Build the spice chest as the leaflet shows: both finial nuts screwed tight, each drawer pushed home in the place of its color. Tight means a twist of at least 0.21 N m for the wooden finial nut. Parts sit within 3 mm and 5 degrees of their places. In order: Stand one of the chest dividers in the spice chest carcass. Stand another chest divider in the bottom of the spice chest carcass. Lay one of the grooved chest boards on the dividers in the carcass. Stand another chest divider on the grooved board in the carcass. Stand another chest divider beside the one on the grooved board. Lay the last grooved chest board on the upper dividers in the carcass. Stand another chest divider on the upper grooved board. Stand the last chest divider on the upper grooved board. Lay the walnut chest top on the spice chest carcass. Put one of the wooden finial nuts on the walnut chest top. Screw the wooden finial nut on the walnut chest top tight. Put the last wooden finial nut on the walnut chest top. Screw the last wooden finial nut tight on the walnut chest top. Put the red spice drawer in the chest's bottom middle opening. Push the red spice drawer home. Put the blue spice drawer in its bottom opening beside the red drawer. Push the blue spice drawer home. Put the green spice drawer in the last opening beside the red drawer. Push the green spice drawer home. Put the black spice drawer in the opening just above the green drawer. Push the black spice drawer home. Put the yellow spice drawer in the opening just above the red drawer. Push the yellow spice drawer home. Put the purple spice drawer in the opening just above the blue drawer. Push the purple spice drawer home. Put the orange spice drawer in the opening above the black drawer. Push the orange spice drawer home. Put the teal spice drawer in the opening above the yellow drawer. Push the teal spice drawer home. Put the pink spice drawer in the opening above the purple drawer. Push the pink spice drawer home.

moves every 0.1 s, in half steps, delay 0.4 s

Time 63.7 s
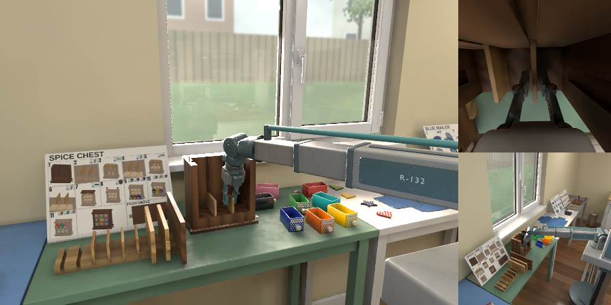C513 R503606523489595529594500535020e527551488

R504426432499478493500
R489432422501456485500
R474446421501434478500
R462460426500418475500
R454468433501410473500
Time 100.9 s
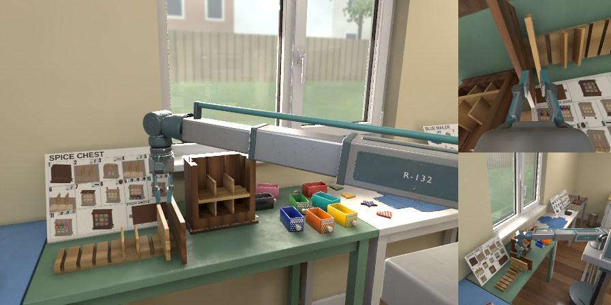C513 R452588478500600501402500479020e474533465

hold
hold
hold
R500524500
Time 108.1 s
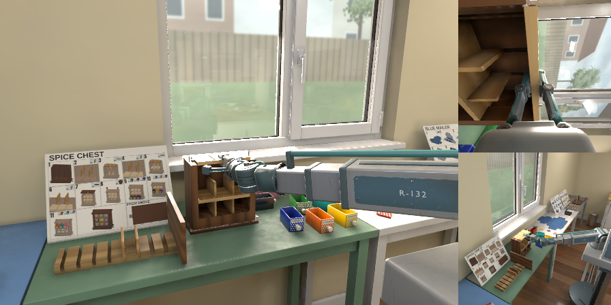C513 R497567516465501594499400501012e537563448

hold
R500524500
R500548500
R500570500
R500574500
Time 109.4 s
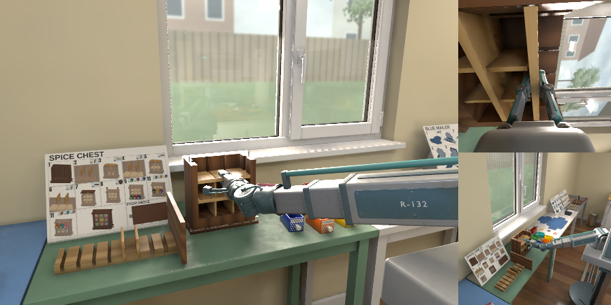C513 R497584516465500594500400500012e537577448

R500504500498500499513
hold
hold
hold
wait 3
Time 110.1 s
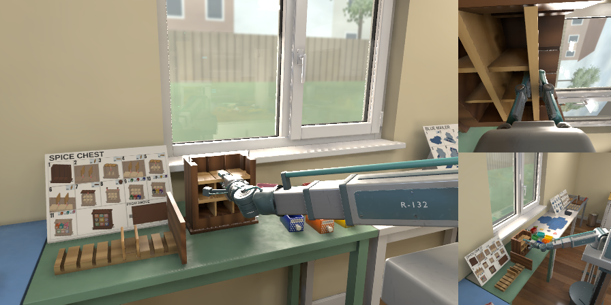C513 R497584516465499594500400500015e537578448

hold
R509500478
R518498453
R524496425499500502500
R519494408496500503500
R495492402485500510500
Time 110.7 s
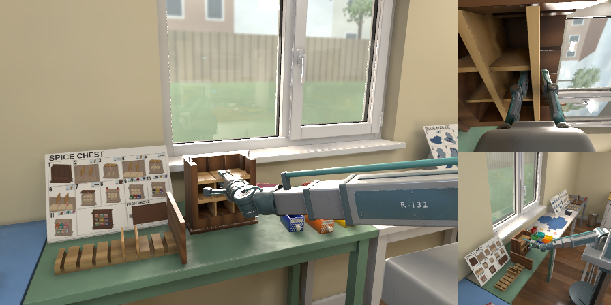C513 R497584516465500594500400500025e537578448

R467490401470502518500
R432490407450506530500
R405492414435510538497
R386494424425516544500
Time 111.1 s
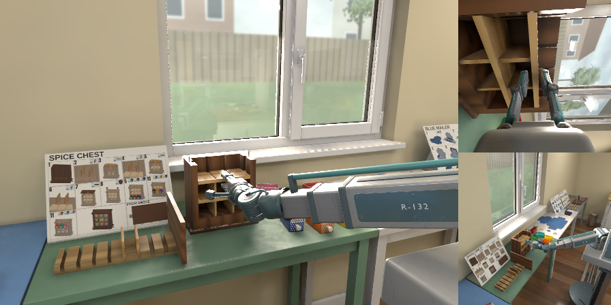C513 R500584506465500594501400501025e540577439

R377496433422520545500
R372500439420526544500
R369504444421532542500
R368508450422538540500
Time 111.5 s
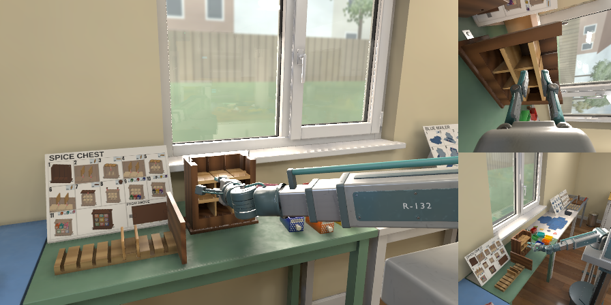C513 R492582491467516593515404522025e533568427

R368514455424542537500
R368522459426548533500
R368528459426552529500
R371540461428556525500
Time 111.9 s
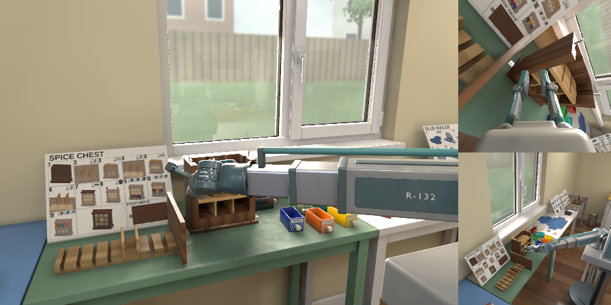C513 R472582481471547583542428556022e512553424

R375548463430560522500
R384564463435560515500
R395576463442556510500
R421580469459540505500
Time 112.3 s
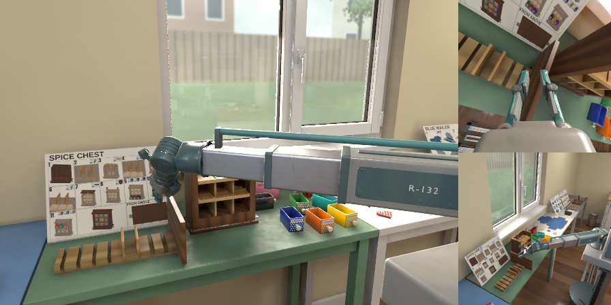C513 R451585473478574564569465564022e487543429

R449572477474526502500
R473550488
R488530493
R495512497497502501500
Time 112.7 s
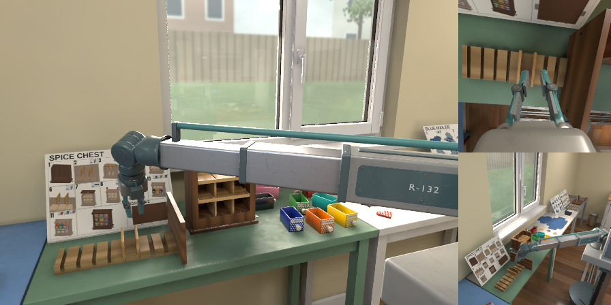C513 R431594467487591539590494544022e462543437

hold
hold
hold
hold
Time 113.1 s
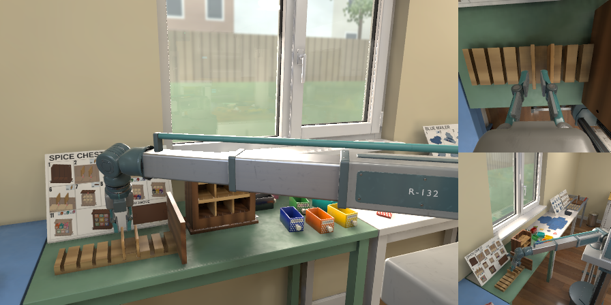C513 R424604464490595530594499534022e454549439

R500520500
R498542499
R498560499
R498562499
R500546500
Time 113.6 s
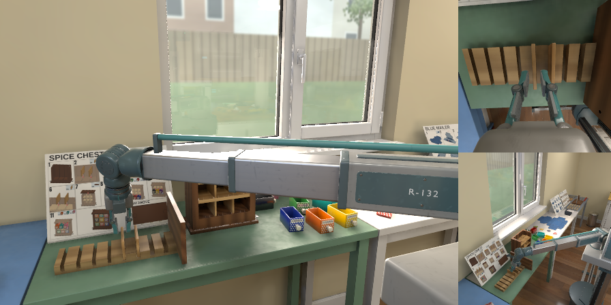C513 R424604464490595529594500533022e454550439

hold
hold
R500502500500500500479
hold
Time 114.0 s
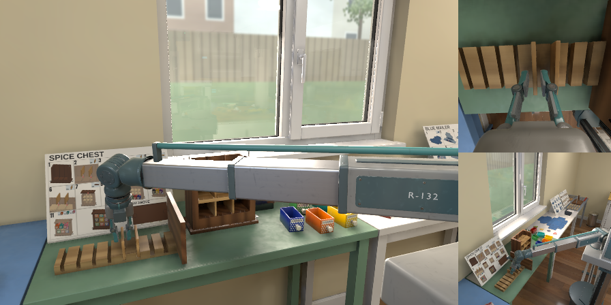C513 R424612464490595529594500533022e453556439

hold
hold
hold
hold
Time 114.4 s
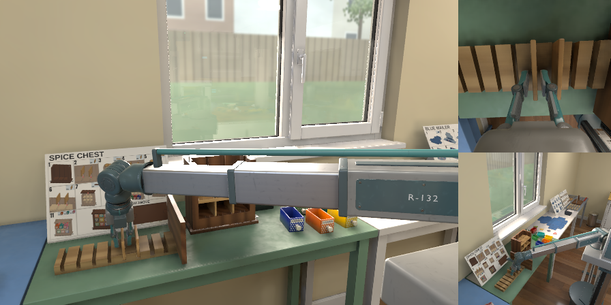C513 R424615464490595529594500533022e453559439

hold
hold
R500478500
R502454501
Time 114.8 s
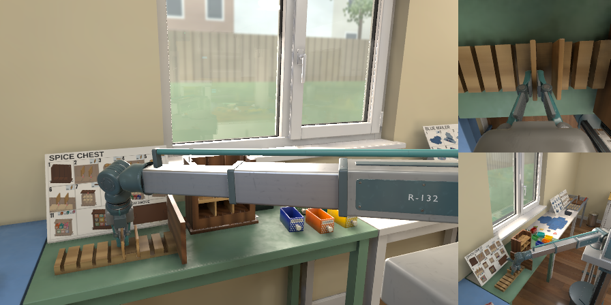C513 R424615464490595529594500533007e453559439

R506424501
R513406505
R532392512
R552386521
R572386531
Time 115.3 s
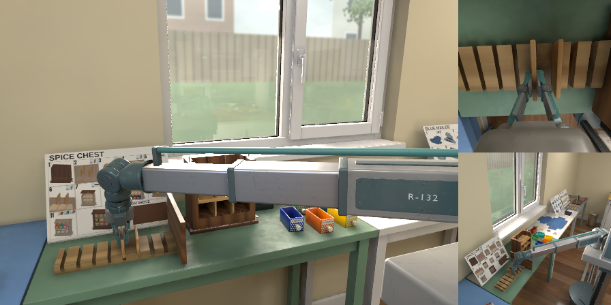C513 R424612464490595529594500533007e453557439

R584390538
R589396541
R592398544
R591400546
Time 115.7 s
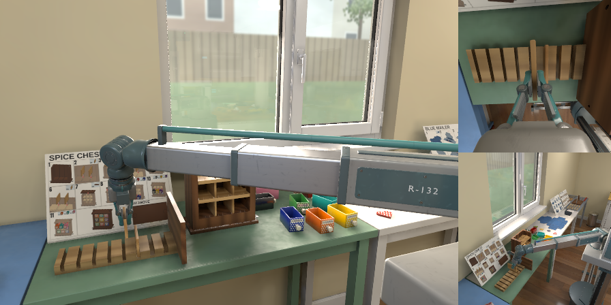C513 R428596466490595529594500533007e457542441

R591400546
R592402549498498499500
R594404550
R598410554
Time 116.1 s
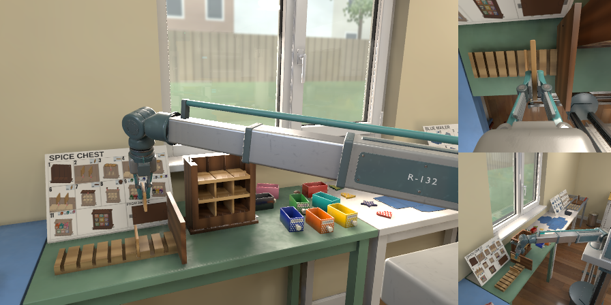C513 R442579472490595529594500533007e471527446

R603418557
R607436559498500499500
R609456563
R605490567498498499500
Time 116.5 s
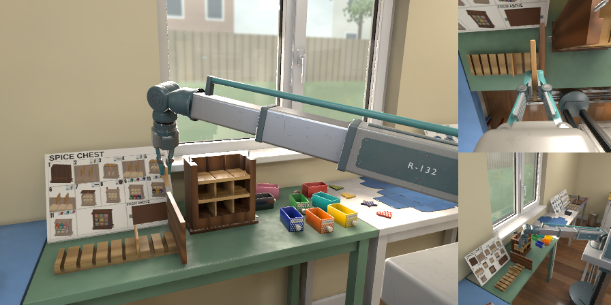C513 R457562480489595528594500534007e485513453

R598522568
R582558571
R566580571
R540584573
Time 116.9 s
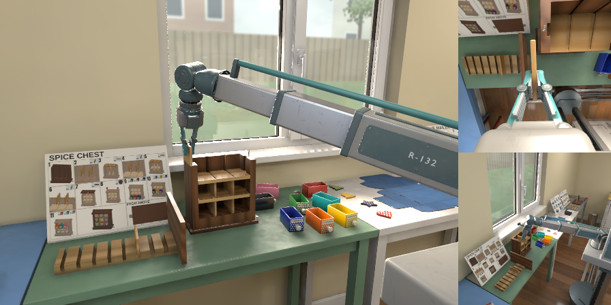C513 R474551489489596527594501534007e500503461

R516574572
R498554564
R488536557
R488520539
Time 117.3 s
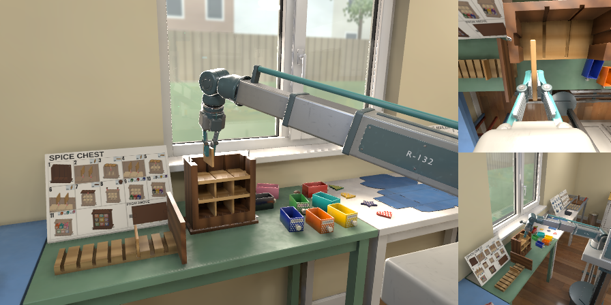C513 R488557501489596527593501535007e514509470

R492510523
hold
hold
hold
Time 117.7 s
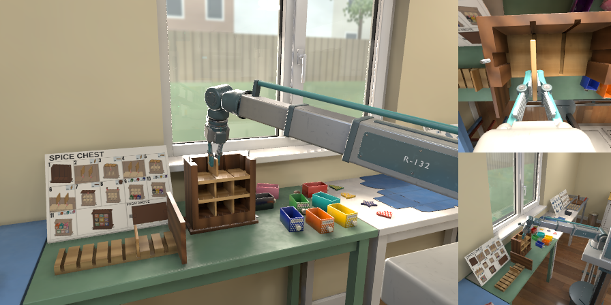C513 R490568512490596527594500535007e514518480

hold
hold
R498500504
R495502509498500499500
R494502511
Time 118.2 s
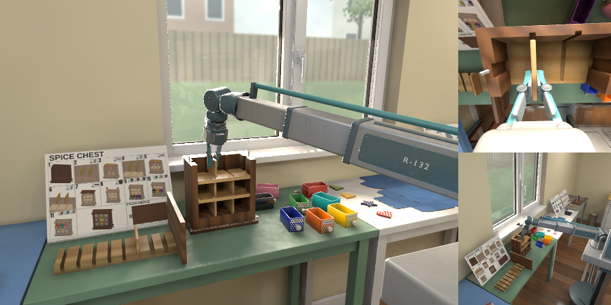C513 R489569514489596527594500535007e513519483

R495502509
hold
R498500504
R501502503
R502502505
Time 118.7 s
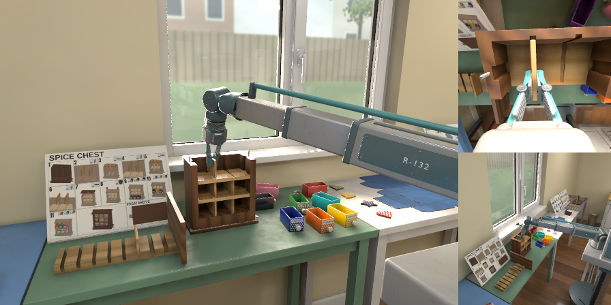C513 R488569516490596526594500535007e513519484

R500502504502500501500
R497504505
R497508505504500500500
R498512504
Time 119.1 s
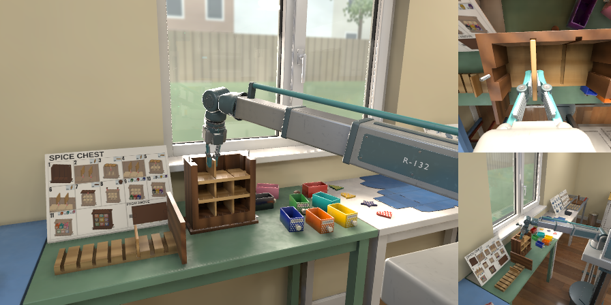C513 R488569516490596526594500535007e512519485

R499514502
R499516502502500501500
hold
hold
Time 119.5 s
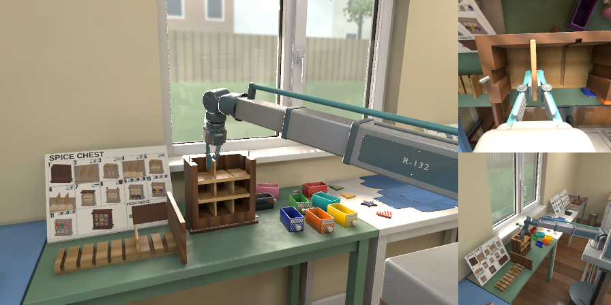C513 R488570517489596527594500535007e512519485

hold
R499506502500500500513
hold
hold
